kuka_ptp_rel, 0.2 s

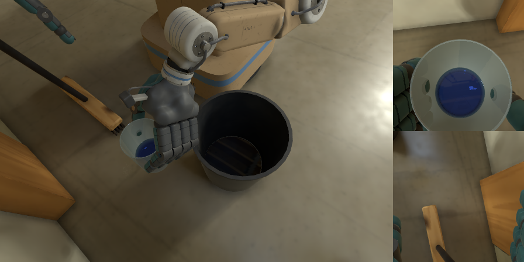R joints 53 3 105 19 -113 36, 650 -57 496, 27 31 -91, 95 -22 20, 156, tips 0 -96 181, 43 93 184, 14 93 184, -14 93 184, -43 93 184. L joints 20 26 113 22 -73 98, 620 297 357, 57 -8 -82, -13 -99 1, 84, tips 0 59 180, 43 -51 183, 14 -51 183, -14 -51 183, -43 -51 183. Torso joints 87. Camera 706 548 833, -33 -34 -88, -63 77 -7

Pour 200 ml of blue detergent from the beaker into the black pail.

R: PTP_REL {A1 0.00, A2 -0.03, A3 0.05, A4 -0.06, A5 -0.04, A6 0.00}
L: PTP_REL {A1 2.98, A2 -7.39, A3 -7.78, A4 -7.54, A5 3.66, A6 -1.10}
L: GRIP(69.6)
